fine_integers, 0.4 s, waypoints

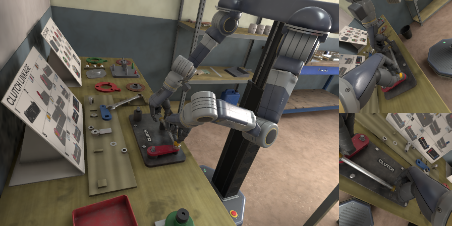R 437 7 45, -22 1 -97, 97 -2 -22, 13, tips 15 27 125, 15 67 126, 6 43 73, -10 40 65, -21 39 59. L 434 184 71, 0 -2 -100, 2 100 -2, 0, tips 15 -41 123, 24 -55 126, 6 -53 122, -10 -41 60, -22 -41 54. Base. Camera 743 694 527, -38 -77 -51, -92 36 15
43662,706,4542,-21207,-20765,2257,1340,1506,2658,12479,1521,6657,12558,592,4339,7282,-978,4004,6503,-2135,3911,5864,43378,18417,7081,296,31373,-351,0,1456,-4094,12270,2401,-5491,12571,567,-5309,12166,-1002,-4122,6003,-2176,-4074,5396,0,0,0

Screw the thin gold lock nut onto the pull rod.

43488,629,4321,-23294,-22820,-2154,1263,1496,2702,12474,1457,6606,12593,596,4332,7398,-988,4022,6493,-2133,3932,5933,43460,18405,6283,272,31422,-342,26,1607,-4379,12244,2311,-5100,12430,608,-5624,12457,-1013,-4118,6016,-2137,-4079,5396,-6,5,-3
